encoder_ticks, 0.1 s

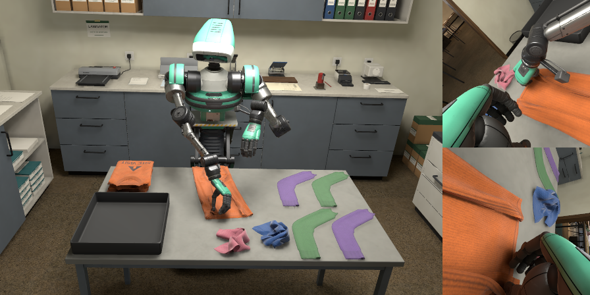R joints 68 -8 -60 22 51 -39 -50, 688 4 31, 37 -31 -88, 42 90 -14, 20, tips 15 29 125, 21 65 126, 4 65 125, -12 65 122, -28 67 109. L joints 41 30 -24 112 43 -96 13, 501 142 225, -4 2 -100, -90 43 4, 37, tips 15 -21 125, 21 -73 125, 4 -73 125, -13 -73 122, -28 -75 110. Torso joints 317. Base. Camera 2068 -86 1012, -90 6 -44, 5 100 3
2818,1962,1364,2299,2633,1601,1484,20,15,29,125,21,65,126,4,65,125,-12,65,122,-28,67,109,2517,2388,1775,3327,2533,958,2194,37,15,-21,125,21,-73,125,4,-73,125,-13,-73,122,-28,-75,110,317,0,0,2048

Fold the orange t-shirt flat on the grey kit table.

2832,2024,1261,2404,2683,1578,1564,24,15,27,125,21,66,126,4,67,125,-12,67,122,-28,69,109,2517,2388,1775,3327,2532,958,2194,36,15,-21,125,21,-72,125,4,-72,125,-12,-73,122,-28,-74,110,317,0,0,2048
